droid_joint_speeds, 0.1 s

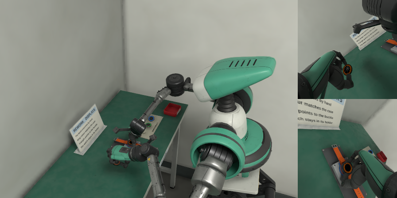R joints 98 14 -101 93 61 -106 138, 510 -30 25, 1 2 -100, 53 -85 -1, 24, tips 15 20 107, 16 75 107, 6 45 63, -10 43 56, -22 42 51. L joints 29 68 -27 142 22 -68 60, 488 199 114, 36 -2 -93, -93 5 -36, 21, tips 16 -22 107, 17 -70 109, 6 -45 63, -10 -43 56, -22 -42 50. Torso joints 183. Base. Camera 37 1015 1048, 29 -79 -54, -94 -35 1

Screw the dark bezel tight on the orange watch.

[0.10, -0.14, -0.17, -0.22, 0.29, 0.04, 0.31, 0.90, 0.000, 0.000, 0.000, 0.000, 0.000, 0.000, 0.000, 0.000, 0.000, 0.000, 0.000, 0.000, 0.000, 0.000, 0.000, -0.04, -0.01, -0.03, -0.03, -0.05, 0.04, 0.01, 0.94, 0.000, 0.000, 0.000, 0.000, 0.000, 0.000, 0.000, 0.000, 0.000, 0.000, 0.000, 0.000, 0.000, 0.000, 0.000, 0.015, 0.000, 0.000, 0.00]
